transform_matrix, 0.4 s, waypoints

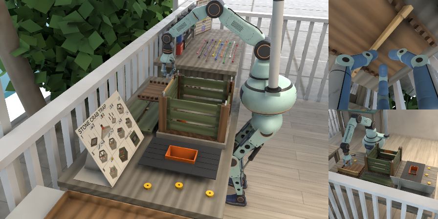R 576 -18 165, 0 0 -100, 99 16 0, 24, tips 0 -20 147, 17 10 147, -17 10 147. Base. Camera 71 1901 951, 23 -85 -47, -96 -27 3
matrix: -0.162 0.987 0.004 0.576 0.987 0.162 0.002 -0.018 0.001 0.004 -1.000 0.165; gripper: 0.024; thumb: 0.000 -0.020 0.147; index: 0.017 0.010 0.147; middle: -0.017 0.010 0.147
base: 0.000 0.000 0.000

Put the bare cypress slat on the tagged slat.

matrix: 0.000 1.000 0.000 0.578 1.000 0.000 0.005 -0.057 0.005 0.000 -1.000 0.097; middle: -0.018 0.010 0.147
